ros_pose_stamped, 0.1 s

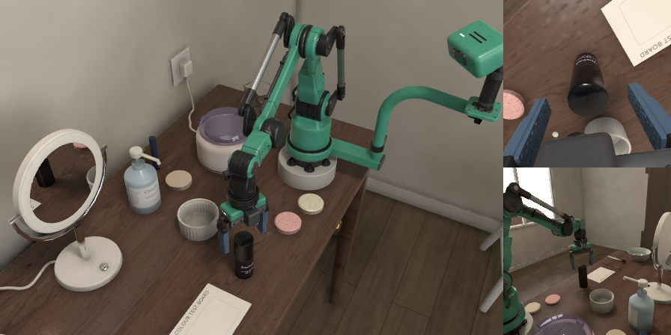R 349 18 111, 0 0 -100, 91 -42 0, 76. Camera 898 338 831, -66 -37 -65, -49 87 0
pose: {position: {x: 0.3491, y: 0.0180, z: 0.1106}, orientation: {x: 0.843, y: 0.538, z: 0.000, w: 0.001}}
gripper: {position: 0.0759}

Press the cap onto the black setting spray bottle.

pose: {position: {x: 0.3492, y: 0.0181, z: 0.1410}, orientation: {x: 0.843, y: 0.538, z: 0.000, w: 0.001}}
